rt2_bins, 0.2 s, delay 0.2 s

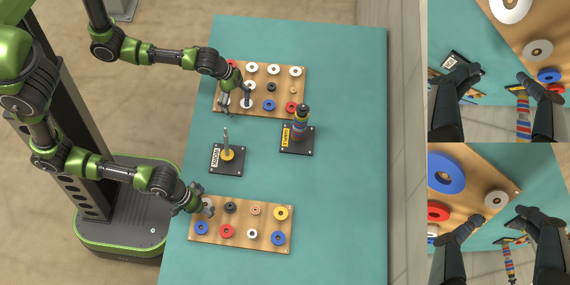R 453 -203 56, 25 41 -88, -70 70 13, 56, tips 0 -37 145, 12 36 146, -12 36 146. L 511 164 65, 25 -41 -88, 70 70 -12, 62, tips 0 40 146, 12 -39 146, -12 -39 146. Base. Camera 672 -815 1604, -13 47 -87, 99 16 -6

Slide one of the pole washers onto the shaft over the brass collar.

0 128 128 128 128 128 128 140 128 128 128 128 128 128 128 128 128 132 137 125 127 127 127 130 128 128 128 128 128 128 128 128 128 128 128 128
